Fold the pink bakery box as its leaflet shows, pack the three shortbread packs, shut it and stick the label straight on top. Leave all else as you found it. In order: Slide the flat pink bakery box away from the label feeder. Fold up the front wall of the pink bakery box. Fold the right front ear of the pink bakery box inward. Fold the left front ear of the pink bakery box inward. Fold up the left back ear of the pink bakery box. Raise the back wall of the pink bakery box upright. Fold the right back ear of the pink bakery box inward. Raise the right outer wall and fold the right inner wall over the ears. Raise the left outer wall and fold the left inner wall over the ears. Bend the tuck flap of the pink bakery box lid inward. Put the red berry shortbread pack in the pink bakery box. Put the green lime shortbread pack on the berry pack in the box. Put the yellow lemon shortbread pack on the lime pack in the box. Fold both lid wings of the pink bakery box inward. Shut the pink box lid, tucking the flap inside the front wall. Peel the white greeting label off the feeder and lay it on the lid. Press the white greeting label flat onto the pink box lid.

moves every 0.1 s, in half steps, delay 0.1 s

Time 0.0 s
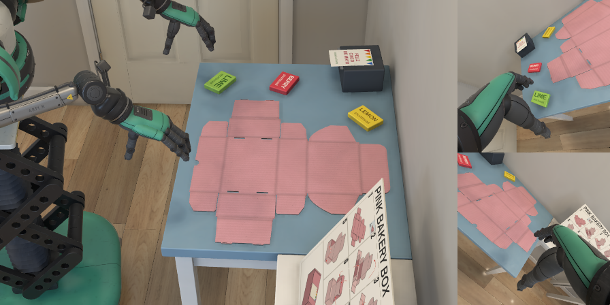C542 R449755529500600500599500512096t515488623i521606624m504606625r487607622l472604602e347710491 L459768643501600500401501488096t515512623i521394624m504394625r487393622l472396602e395750711

hold
R500494500 L500494500
R497482500e500492497 L498482499e496502489
R497466500e500482494 L497464500e492496482
R497450500500500497500e501474493 L497450500e489484480
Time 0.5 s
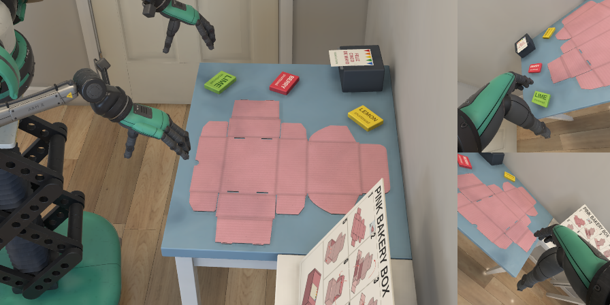C542 R449751529500600500599500512096t515488623i521606624m504606625r487607622l472604602e347708490 L459764643501600500401501488096t515512623i521394624m504394625r487393622l472396602e394749709

R497442500e505474491 L497444500501500498500e491476479
R498446499e505472494 L500448500e490472481
R501452498e505470494 L500452500e489468485
R502460501e507468495 L502458501e489466488
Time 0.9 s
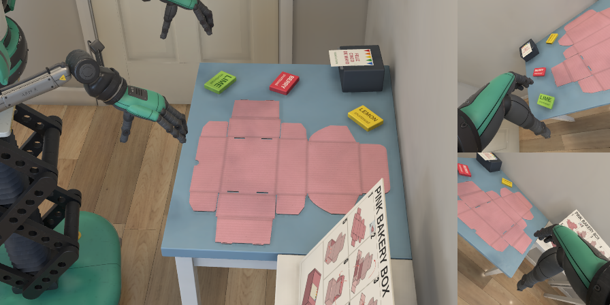C542 R448740529501600500599499512096t515488623i521606624m504606625r487607622l472604602e347703489 L459753643501600501401501488096t515512623i521394624m504394625r487393622l472396602e393744705

R502458501e507468495 L500458500e489468488
R500456500e505468497 L500458500e489468488
R500456500e505468497 L500458500e490468487
R500456500e505468497 L500456500e490468487
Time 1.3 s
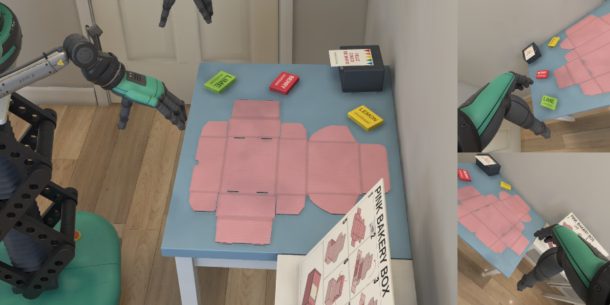C542 R448731529501600501599499512096t515488623i521606624m504606625r487607622l472604602e348696488 L459744643501600501401501488096t515512623i521394624m504394625r487393622l472396602e391737702

R500458500e507468498 L500458500e492470485
R502462501500500503500e505466497 L500462500e490474484
R502474501e504464498 L500474500499500502500e487480484
R502486501 Le489496485
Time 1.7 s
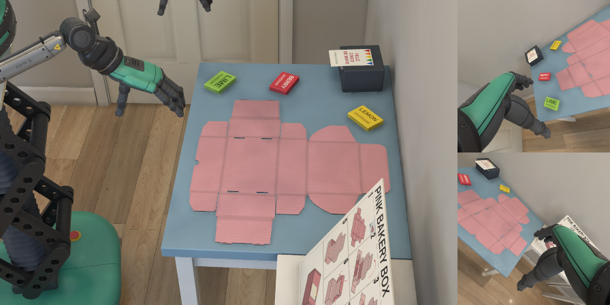C542 R449724529500600501599500512096t515488623i521606624m504606625r487607622l472604602e349689488 L459737643501600500401501488096t515512623i521394624m504394625r487393622l472396602e389732699

hold
L500504500
hold
hold
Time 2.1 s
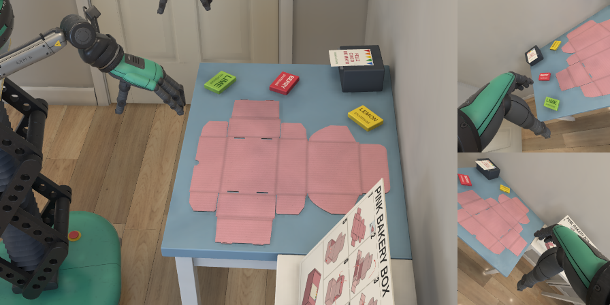C542 R449724529500600501599500512096t515488623i521606624m504606625r487607622l472604602e349688488 L460737643501600500401501488096t515512623i521394624m504394625r487393622l472396602e388732698

hold
B501499499
B506495496
B513487490
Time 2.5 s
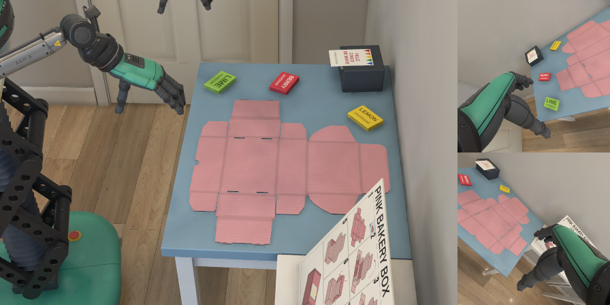C542 R448723529500600500599500512096t515488623i521606624m504606625r487607622l472604602e350688487 L460737643501600500401501489096t515512623i521394624m504394625r487393622l472396602e389732697

B522479484
B529472478
B534466474
B537462471
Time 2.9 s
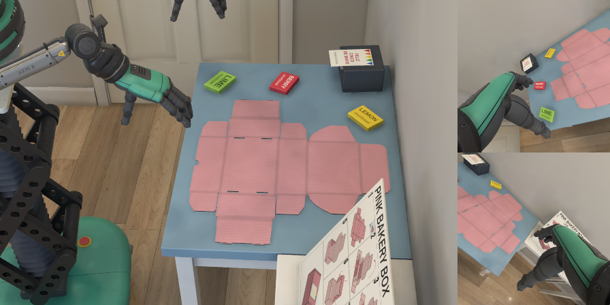C542 R456723513500600500600500506096t515488623i521606624m504606625r487607622l472604602e354688477 L473737626501600500400501494096t515512623i521394624m504394625r487393622l472396602e405732685

B539460470
B540461469
B538463471
B534466473
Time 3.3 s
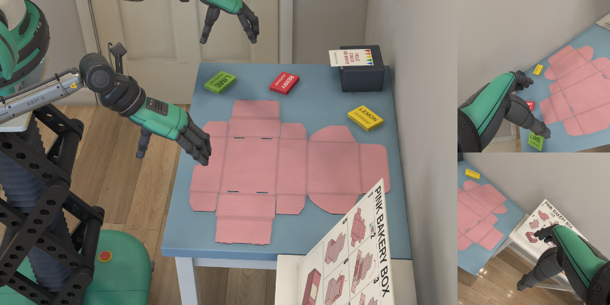C542 R464724488500600501600500498096t515488623i521606624m504606625r487607622l472604602e360688462 L491737599501600500400501503096t515512623i521394624m504394625r487393622l472396602e428732664

B529471478
B523477482
B515485488
B507493494
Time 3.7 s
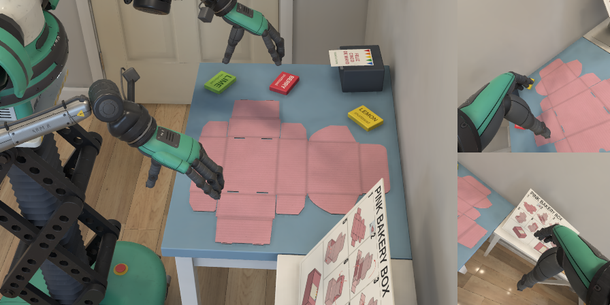C542 R469724472500600501600500492096t515488623i521606624m504606625r487607622l472604602e362688452 L502737581500600500400500508096t515512623i521394624m504394625r487393622l472396602e442732650

R493494508
hold
hold
hold
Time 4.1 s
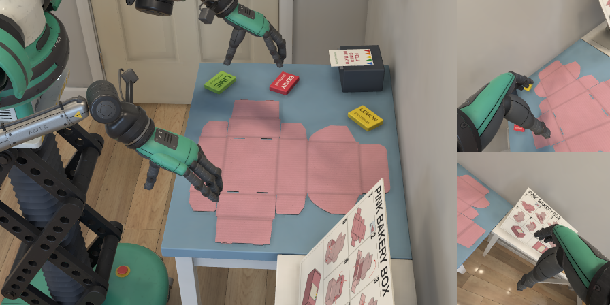C542 R468723473500600500600500492096t515488623i521606624m504606625r487607622l472604602e362688451 L501737583501600500400501508096t515512623i521394624m504394625r487393622l472396602e442732650

hold
hold
hold
hold
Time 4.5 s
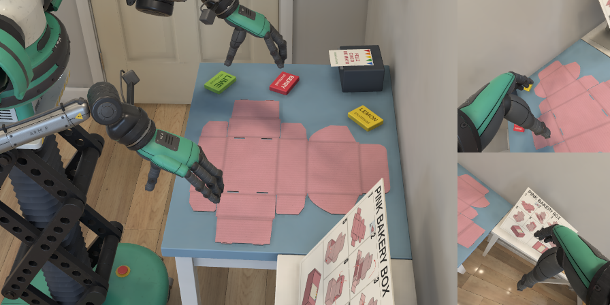C542 R468724472500600501600500492096t515488623i521606624m504606625r487607622l472604602e362688451 L501737581501600500400501508096t515512623i521394624m504394625r487393622l472396602e442732650

hold
Lt514491502i501494498m500497500
Lt545464498i502482491m500486497r499494498l499499499
Lt559434481i504473484m500477494r498484493l497496498
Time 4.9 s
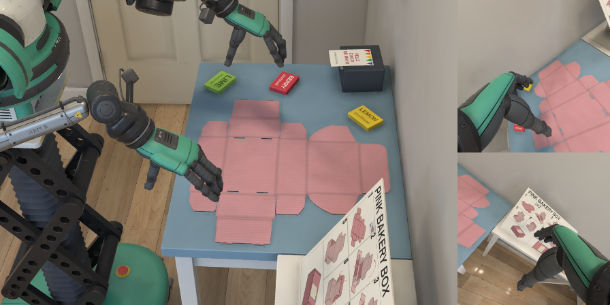C542 R468723472500600501600500492096t515488623i521606624m504606625r487607622l472604602e362688451 L501737582501600500400501508096t533502625i522388622m504389625r487392621l472396602e442732650

Lt541414461i505470477m500466485r496469483l493489492
Lt501419454i503481483m500472484r496475485l489481483
Lt480447468m500479484r497481484l492487488
Lt479475485i501495494m500489490r499491491l495494493
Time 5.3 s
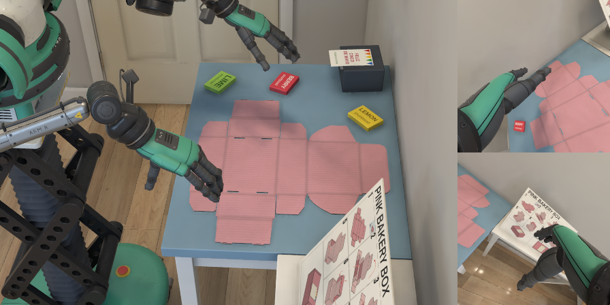C542 R468723472500600501600500492096t515488623i521606624m504606625r487607622l472604602e362688451 L501737582501600500400501508033t567405579i526362604m504352607r483361604l462381590e442732650

Lt491492496r499494494l498497497
Lt495497499
Rt515509502i501506498m500502500 Li500496496
Rt545536498i502518491m500514497r499507498l499501499 Lt498499499r500500499l500499498
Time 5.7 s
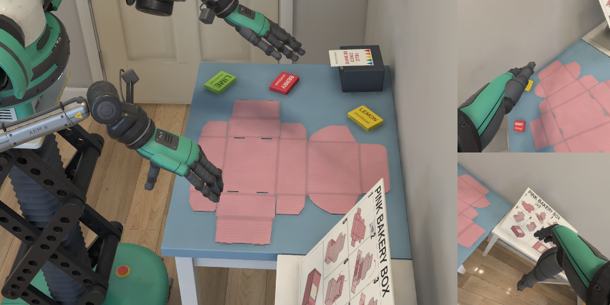C542 R468723472500600501600500492096t518489624i521607624m504607625r487607622l472604602e362688451 L501737582501600500400501508028t557397575i526361602m504347602r482355598l460379587e442732650

Rt559566481i504527484m500523494r498516493l497504498 Li500497496r500499499l500499498
Rt541586461i505530477m500535485r496530483l493511492 Li500497496r500500499
Rt501581454i503519483m501528484l490519483
Rt479553468i502510489m501521484r497520484l492513488
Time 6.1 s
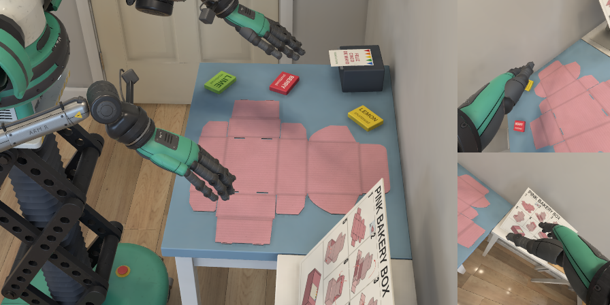C542 R468723472500600501600500492047t578578589i526637605m504642612r484635607l465614595e362688451 L501737582501600500400501508028t556396574i526359600m504347602r482355597l460378585e442732650

Rm500511490l495507493
Rt491508495r499506494l497503496
R500502503t495504498 L499502502
R502516523500496500500i500504496r500501499l499502497 L491512513500504500500
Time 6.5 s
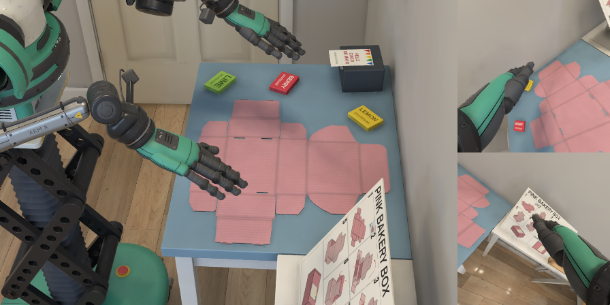C542 R468724472500600501600500492029t558603574i526639603m504654602r482645598l460621587e362688451 L501737582501600500400501508029t556396574i526359600m504347602r482355597l460378585e442732650

R504536548500490503500t497501501 L484526528500510503500
R507550572499486504500t499500501 L478536544502514504500
R511554586499484504500i500503496 L476540553502516504500
R513558595499482504500t499500500 L472542557502518504500
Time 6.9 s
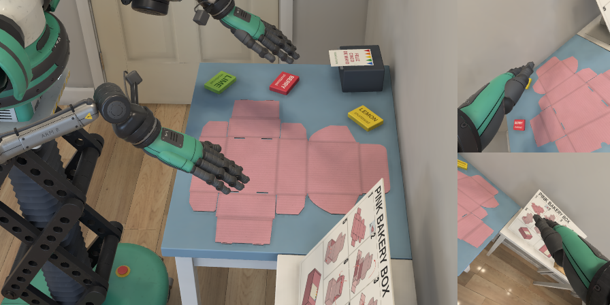C542 R469732485498600500600502501029t556604575i526642599m504654602r482645598l460623585e369696450 L497743589499600501401499517029t556396574i526359600m504347602r482355597l460378585e437736659

R513562601499482504500 L470544559500520506500
R512568605499480504500t501500500i501503496 L468546562500520506500
R514570607499480504500t501500500 L469550563502520504500
R514574607499480504500 L469554563503520505500
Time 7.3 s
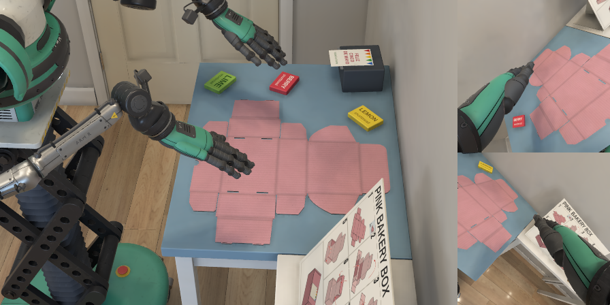C542 R471746505495600499599506514029t556604575i527642599m504654602r482645598l460623585e383716453 L491753601496600502405496531029t556396574i526358600m504347602r482355597l460378585e426740672

R515576605500480503500 L472556560503520505500i501497497
R514580597500482503500t501500500i500502498e554562539 L476560556500518506500
R513584586500484503500 L477564551502518504500
R511586570500486503500t501500500i500502497 L482568542502514504500i500499498
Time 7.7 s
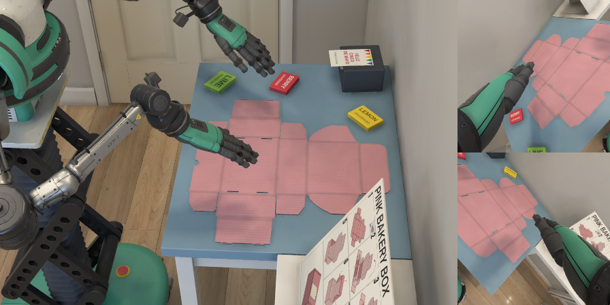C542 R474762525492600498596508526031t557603575i527644597m504654602r482645598l460623585e394730461 L485765613493600504410492543030t556396574i527356597m504347602r482355597l460378585e414739684

R509590558500488503500t499500500i500502497 L484572534500512503500i500500499
R507594538i500500499 L490578523500508503500i500501500
R504600522500496500500t499500500i500499501 L493586515
R502608510 L498602506
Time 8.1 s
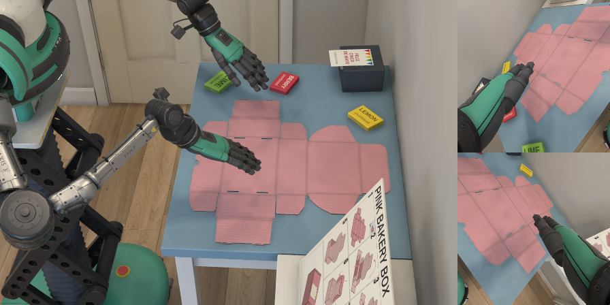C542 R475781534490599497594510532031t556603575i527644596m504654602r482645598l460623585e396739468 L483781618491600505413490549030t556396574i527357596m504347602r482355597l460378585e407740688

R500616503 L499614502
R500604500 L500606500
R498584499 L498584499
R498548499 L500548500
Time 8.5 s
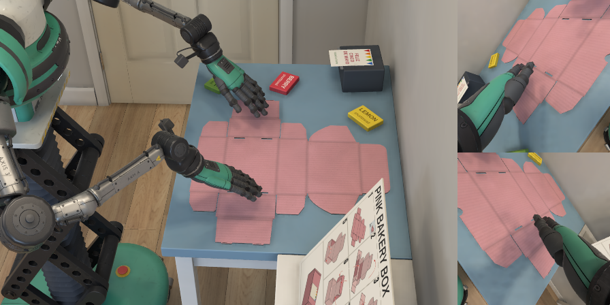C542 R475801535490599497594510532030t556604575i527644597m504654602r482645598l460623585e394745471 L483801618491599505413490548029t556396574i527357597m504347602r482355597l460378585e403746685

L498518499
hold
hold
hold
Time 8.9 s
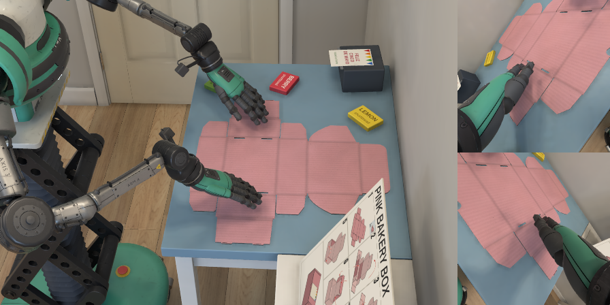C542 R475804534491600497594510532030t556604575i527643597m504654602r482645598l460623585e393745471 L483804618491600505413490548029t556396574i527357597m504347602r482355597l460378585e403747685

R500500500
L500500503
R500508500 L500508503
R500516497 L499516502
R500522497 L498524499
R500524497 L500524500
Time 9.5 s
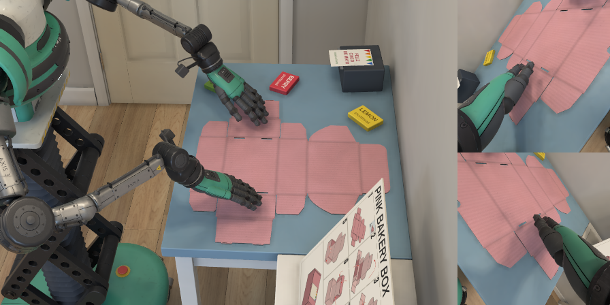C542 R475806534491600497594510532030t556604575i527643597m504654602r482645598l460623585e393746472 L483806618491600505413490548029t556396574i527357597m504347602r482355597l460378585e403747684

R498524499 L502524501502502501500
R498522499 L499522502
R500514500m500501499 L499516502
R500510500m501499501 Lm501502502
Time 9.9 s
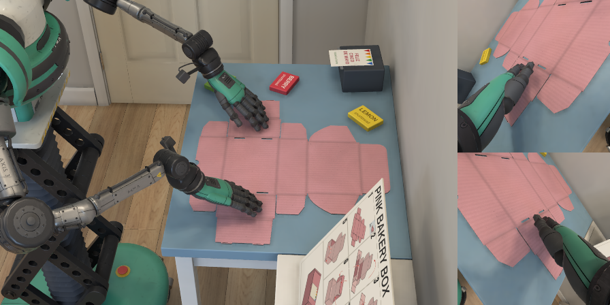C542 R475810534492600497594509532031t556604575i527643597m504655600r482645598l460623585e392747472 L483810618492600505413491549031t556396574i527357597m503344599r482355597l460378585e402748683

Lm502503504
Rm501497503
hold
Rm501497504 Lm501505506
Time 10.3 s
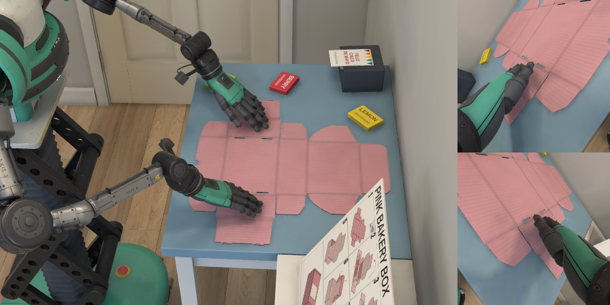C542 R475810534493600497595508532031t556604575i527643597m504655599r482645598l460623585e392747472 L483810619493600505413492549031t556396574i527357597m504344599r482355597l460378585e402748683

Rm501496504 Lm501505506
R494504498 L493506496m501506507
R478506492m502496505 L478506492m501506507
R465506486499498504500m502496504 L462506486m502507508
R453504481m501496505 L451506484
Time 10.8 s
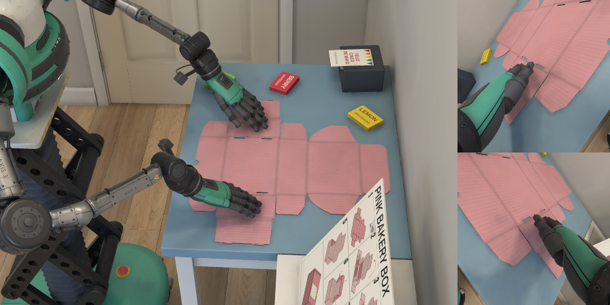C542 R473811533492600497594508532032t556604575i527643597m504656598r482645598l460623585e389746470 L481810618493600505413492549031t556396574i527357597m502344599r482355597l460378585e400748684

R448504481m501494507 L445506481m504508509
R445506481m501493508 L443506480m505508509
R448506481m500494507 L445508481m505509510
R453506481m500494507 L451508484m505509510
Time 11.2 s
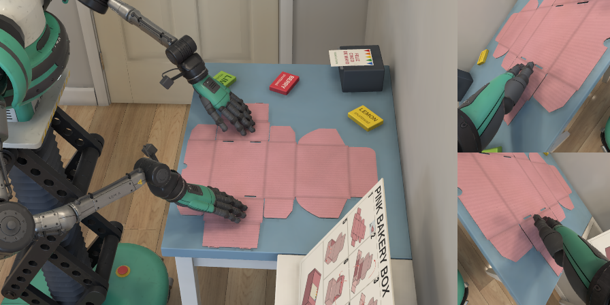C542 R464811529493600497594508532032t556604575i527643597m505656598r482645598l460623585e382742465 L471810614493600505413492549031t556396574i527357597m503345599r482355597l460378585e396748686

R465506486m500494508 L462508489m505510510
R480506493m500493508 L477508493
Rm500492510 Lm504510510
Rm501492509 L494508500
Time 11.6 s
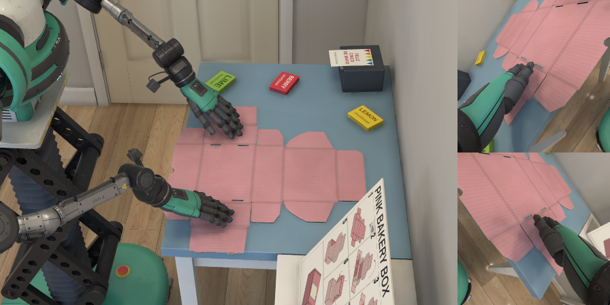C542 R458811527493600497594507532032t556604575i527643597m504656598r482645598l460623585e379740463 L466810612494600504413493549030t556396574i527357597m504346601r482355597l460378585e394748687

Rm501491510 Lm504510510
R497502497m501490511 L494504500
R497470500m501490511 L498472499
R499432504 L505434497503506505500m504510510
R510414525501502498500m500494505 L532412488499520502500m502508508
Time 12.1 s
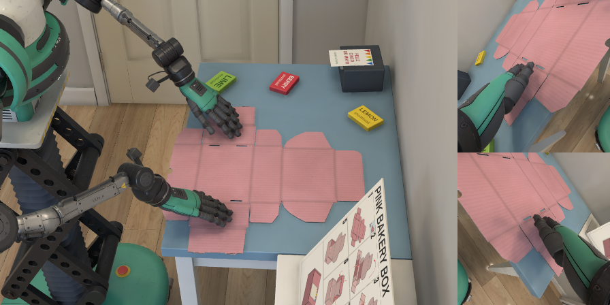C542 R458807527492600497594508532028t556604575i527643597m505649607r482645598l460623585e379737461 L465806612492600505413491549026t556396574i527357597m507353608r482355597l460378585e395747688

R522416545504506490500m500504495 L559412472496534499500m498495496
R529424567505508485500m500507493 L580420450493548496500m496491492
R535428573506508481500m500506494 L587426430491556495500m497492492
R533436568506506481500 L578434422491554492500m498496495
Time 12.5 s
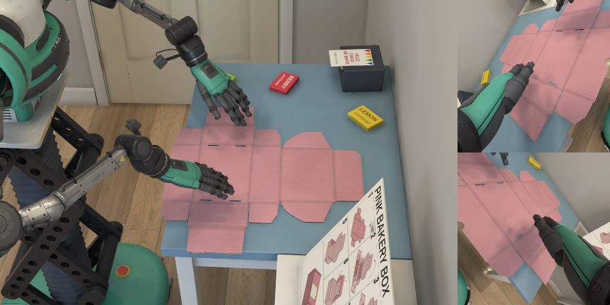C542 R462791537499600500596501529029t556604575i527643597m505652604r482645598l460623585e385742465 L477789605495600504429494570028t556396574i527357597m505349605r482355597l460378585e410746682

R527444555505506485500 L557446425492546493500
R514464533502504491500 L529466451495530496500
R505484512501502496500 L510486479
R499498502
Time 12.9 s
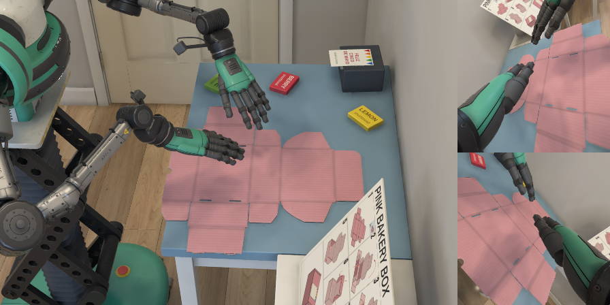C542 R467781547508600502596491525030t556604575i527643597m505653603r482645598l460623585e389746470 L488780592499600501451499587030t556396574i527357597m504347602r482355597l460378585e420745673

hold
L499500502
Lt502501501i499501502m500501501
Lt517516510i496508510m499518515r501507507l500501501
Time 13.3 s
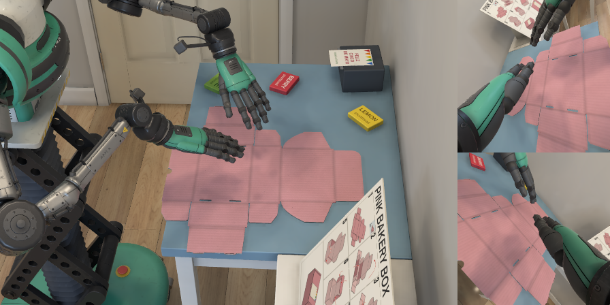C542 R467781547509600503596491525030t556604575i527643597m505653603r482645598l460623585e389746470 L488780592499600501451499587030t556396574i527357597m504347602r482355597l460378585e420745673

Lt522544528i493516516m499564523r502543523l501514511
Lt503573543i490532523m501599494r506588508l510557516
Lt461589541i492525516m503586459r507591469l517579488
Lt442575523i496521510m501544454r505558451l515563462
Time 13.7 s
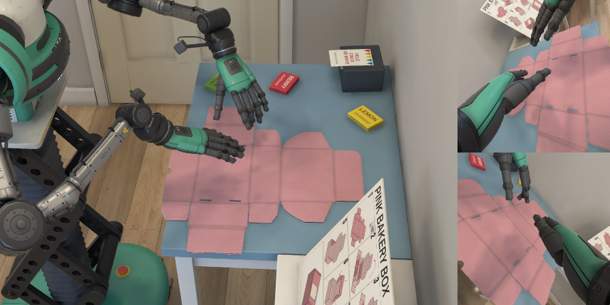C542 R467781547509600503596491525030t556604575i527643597m505653603r482645598l460623585e389746470 L488780592499600501450499587029t573451610i518380617m506433615r487424616l466416603e420745673

Lt456541507m501510476r502518464l512526463
Lt480521497m501502493l505503481
Lt491509497m500500495r500501494l501500494
Lt494505498r500500495
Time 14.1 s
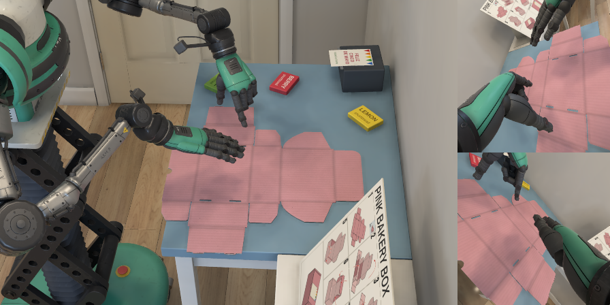C542 R467781547509600503596491525030t556604575i527643597m505653603r482645598l460623585e389746470 L488780592499600501450499587066t521509624i516399625m506457578r490460571l478462562e420745673

Lr500500498
Lr500500498
Lt499500500
hold
Lr500499500
Rt507496502i498497504m499496504r500499500
Rt522473516i495487513m499467521r501483514l501496505
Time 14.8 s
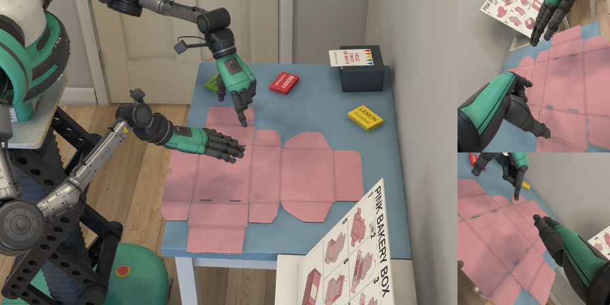C542 R467781547509600503596491525030t556603575i527643597m505653603r482645598l460623585e389746470 L488780592499600501450499587070t515512623i516399625m506456574r490460566l479461560e420745673

Rt518444535i491473522m499417514r503438522l504471518
Rt488418545i491472520m502400474r506405493l513431509
Rt442410534i493475514m503430451r506418458l517424475
Rt447439517r504459448l512449457
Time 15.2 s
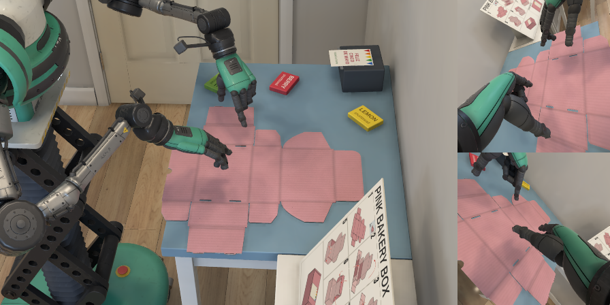C542 R467781547509600503596491525033t567537617i517616619m505554603r488561609l470571603e389746470 L488780592499600501450499587070t515512623i516399625m506456574r490460566l479461560e420745673

Rt462467500i499493503l508485466
Rt486487497m500499496
Rt493494498l501501496
hold
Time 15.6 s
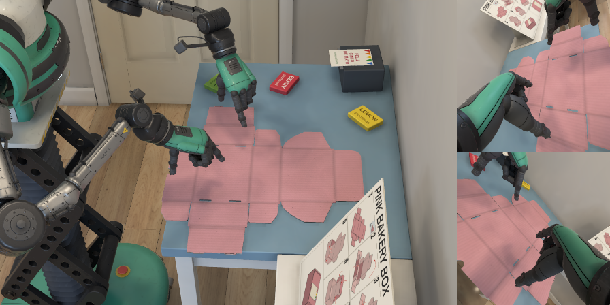C542 R467781547509600503596491525071t517489623i515606624m506544575r490540567l478539561e389746470 L488780592499600501450499587070t515512623i516399625m506456574r490460566l479461560e420745673

hold
hold
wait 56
R493502508t499505501i500499500 L500502497500502500500t500496501i500501500
R485504514501500498500t499511502i500494502 L501504496502506501500t500488502i500507501
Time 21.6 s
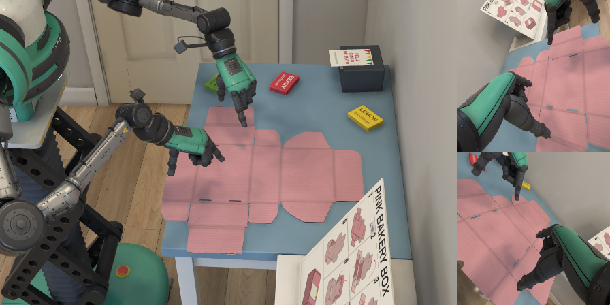C542 R467781547509600503596491525071t515489623i515605624m506543575r491540566l479539560e389746470 L488780592499600501451499587069t515512623i516399625m506456574r490460566l479461560e420746673

R479506521501502496500t500516501i500489501 L501506493503510500500t500483501i500511500
R476508524t500513500i500485501 L501506493503512500500t500486501
R474506527500502497500t500510500i500488500e496510510 L499506492504512501500t500489500
R471506528500502497500t500510500i500489500 L501506493504512501500t499489500i499505499
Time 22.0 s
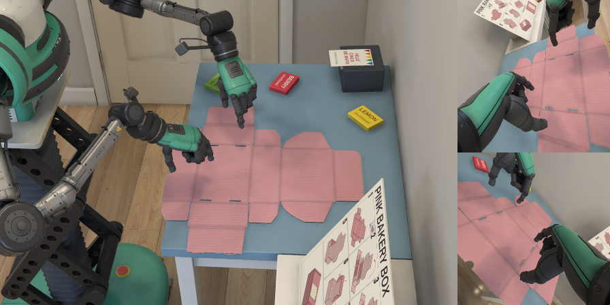C542 R462783552511599503596489524046t515506624i515589625m506543575r491540566l479539560e387749472 L488782591499600503457497590046t515494625i516410625m506456574r490460566l479461560e422745671

R470506529t500513500i500488500 L502506491504514501500t500488500i500511500
R468510531501502498500t500512500i500489500 L501508490504514501500t500489500i500513500
R468510531501502496500t500510500i500488500 L501508490504514501500t500491500i500512500
R468510531501502496500t500498500i500499500 L501508490504514501500t500499500i500505500
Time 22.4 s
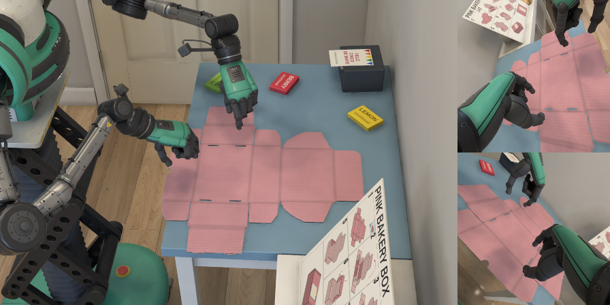C542 R456784557513599503597487522025t515519625i515576626m506543575r491540566l479539560e386752475 L488783589498600506466493594026t515481625i515424625m506456574r490460566l479461560e424745668

R470508529501502496500t501508498i501489498m500500498r499500498l500500499 L501510490503514503500t501493499i501510499m500500499r500500499l500500499
R471510528501502496500t500501500i500497500m500501500r499500500l500499500 L501510490503512503500t500500499i500502500m501500500
R474512527501502496500t500504500i500496500 L499512489504512501500t500496500i500504500
R473516525501502496500t500504500i500496500l501500500 L499514489503510500500t500491498i500509498m500500499
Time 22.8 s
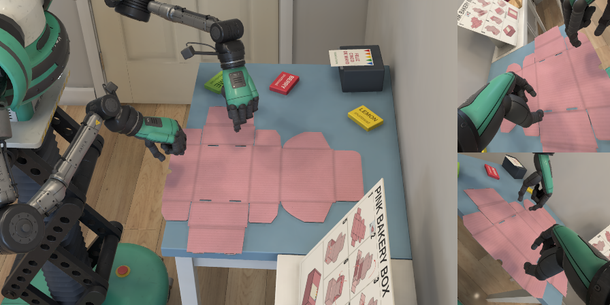C542 R450786563516599504596483521020t515522624i515570625m506544574r490540566l479539560e383756479 L488786587498600509475491596020t515478624i516429625m507457574r490460566l478461559e427745665

R477516520501502493500t501520495i502480495m500500497r500501498l501501498 L501514490503510500500t502476494i503523493m500500497r500500497l501499498
R480518517501502493500t500503499i500497499m500499500r500501500l500501500 L501516490503508500500t500499500i500501500m499500500r500500501l501500500
R485518514502500491500t499496501i499506501l500500501 L501516490503506500500t499508502i498491502m500500502r500500501
R489524509504500490500m500500502r500500501 L499522492
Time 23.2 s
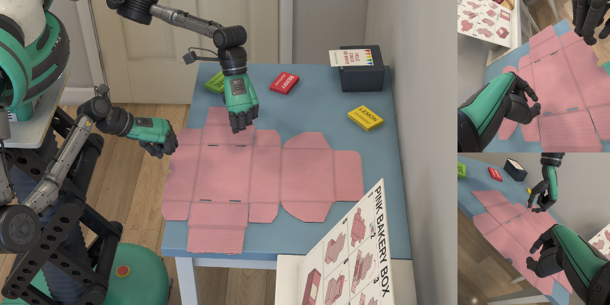C542 R446790567521598505596478519009t515530623i516563624m506543574r490541566l479539559e379758481 L488789585498599511481489597008t516470623i516436624m506457573r490460566l479461559e428745662

R492536503504496483500 L499532492500502500500l500500501
R493550499507492474500e469488478 L498544490
R491564498507486467500 L497552492
R490564499509484465500 L498552493
